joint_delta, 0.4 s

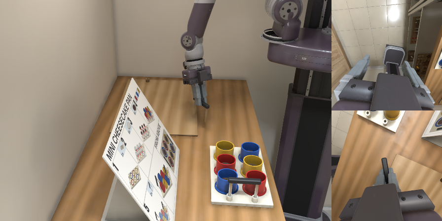R joints 68 14 70 80 34 30 -149, 223 -422 966, 20 25 -95, 76 -65 -1, 13. L joints 4 28 13 106 0 33 -3, 442 212 1093, 0 0 -100, 0 -100 0, 94. Torso joints 866. Base. Camera 1437 -150 1594, -84 -28 -47, -32 95 0

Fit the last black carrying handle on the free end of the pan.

R371490508506485507468495 L500500500500501500499500 B500500500
